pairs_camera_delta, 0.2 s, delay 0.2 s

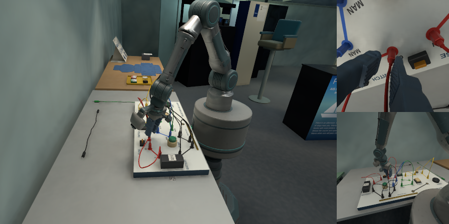R -96 103 1037, -27 78 56, -61 31 -73, 20. Base. Camera 629, 7 -90 -44

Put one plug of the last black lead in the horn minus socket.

position x=+18 y=-53 z=-56 rotation rx=-6.7 ry=+3.2 rz=-7.5 grip=+35 | base forward=+0 left=+0 turn_left=+0.0
